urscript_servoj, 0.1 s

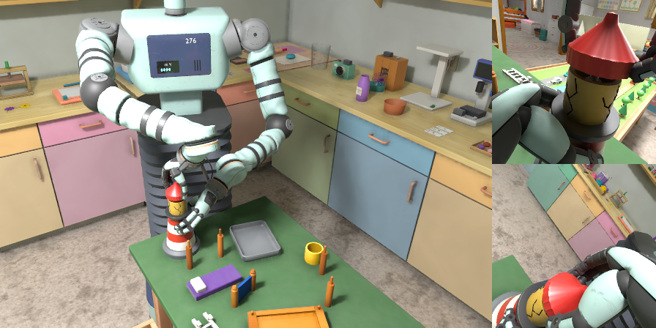R joints 83 17 -80 58 158 -145 -96, 451 -61 925, 0 0 -100, -85 -53 0, 49, tips 13 8 104, 17 70 105, 3 69 105. L joints 25 18 -43 89 45 -33 65, 452 -59 832, -8 -81 -58, -100 10 0, 54, tips 13 -5 105, 19 -71 105, 4 -74 105. Torso joints 296. Base. Camera 1353 -95 1512, -85 20 -49, 23 97 1
servoj([1.4445, 0.2991, -1.4023, 1.0092, 2.7576, -2.5243, -1.6768]) # right
rq_move(99) # right
set_thumb([0.013, 0.008, 0.104]) # right
set_index([0.017, 0.070, 0.105]) # right
set_middle([0.003, 0.069, 0.105]) # right
servoj([0.4283, 0.3111, -0.7588, 1.5535, 0.7770, -0.5785, 1.1302]) # left
rq_move(83) # left
set_thumb([0.013, -0.005, 0.105]) # left
set_index([0.019, -0.071, 0.105]) # left
set_middle([0.004, -0.074, 0.105]) # left
set_torso([0.296])
set_base([0.000, 0.000, 0.0000])

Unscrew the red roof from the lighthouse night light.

servoj([1.4657, 0.3360, -1.4065, 1.0588, 2.7765, -2.5216, -1.6577]) # right
rq_move(148) # right
set_thumb([0.015, 0.031, 0.101]) # right
set_index([0.017, 0.057, 0.103]) # right
set_middle([0.003, 0.062, 0.104]) # right
servoj([0.4302, 0.3181, -0.7606, 1.5509, 0.7836, -0.5722, 1.1248]) # left
rq_move(82) # left
set_thumb([0.014, -0.004, 0.105]) # left
set_index([0.018, -0.072, 0.105]) # left
set_middle([0.004, -0.075, 0.105]) # left
set_base([0.000, 0.000, 0.0002])
